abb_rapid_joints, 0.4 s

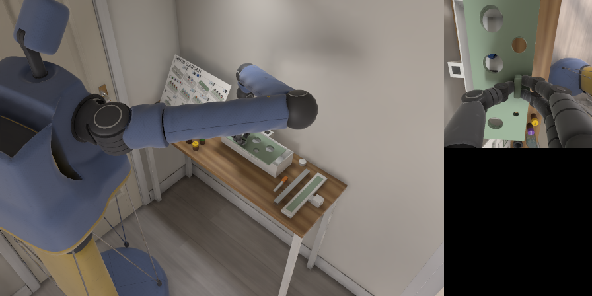R joints 104 61 -120 115 -70 -2 -23, 644 -421 178, 1 0 -100, -96 27 -1, 8, tips 0 -16 176, 15 14 178, -15 14 178. Torso joints 824. Base. Camera -536 -935 1441, 61 32 -72, 47 -88 0
MoveAbsJ [103.6,61.3,-120.2,114.9,-70.5,-2.2,-22.8], vmax, fine, tool0;
g_MoveTo 7.5;
Set_thumb [0.0,-16.1,175.7];
Set_index [15.2,13.9,177.6];
Set_middle [-15.2,14.0,177.6];
Set_torso [824.3];
Set_base [0.0,0.0,0.0];

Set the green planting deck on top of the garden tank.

MoveAbsJ [100.8,60.0,-120.2,110.2,-67.7,-3.3,-25.5], vmax, fine, tool0;
g_MoveTo 0.0;
Set_thumb [0.0,12.1,160.4];
Set_index [15.2,-9.1,167.2];
Set_middle [-15.2,-9.2,166.8];
Set_base [-0.2,0.3,0.0];
